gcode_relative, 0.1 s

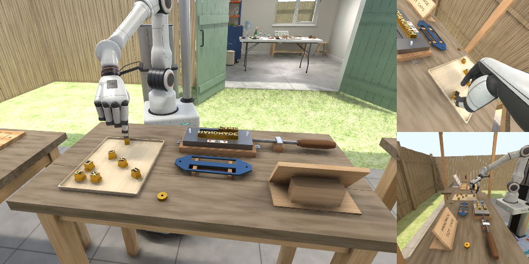R 477 -159 916, 6 1 -100, 100 8 6, 22, tips 21 36 177, 21 97 178, 9 61 105, -14 57 94, -30 56 84. Base. Camera 1246 -40 1294, -86 17 -47, 20 98 -1

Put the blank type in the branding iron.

G91 G1 X-0.5 Y-1.6 Z-5.1 A0.0 B0.0 C0.3 S14.9
M100 (thumb) -0.1 2.5 0.0
M100 (index) 0.1 -2.7 0.0
